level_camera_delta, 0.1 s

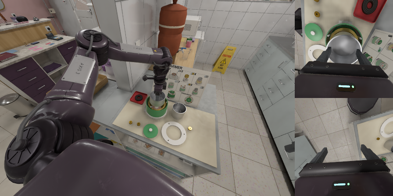R 516 354 61, 0 100 0, -83 0 55, 110. L 70 501 469, 0 100 0, 17 0 99, 81. Base. Head 34 48. Camera 690, 0 75 67, 100 0 0

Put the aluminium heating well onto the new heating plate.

R500500500 L500515500500500500503 B500500500
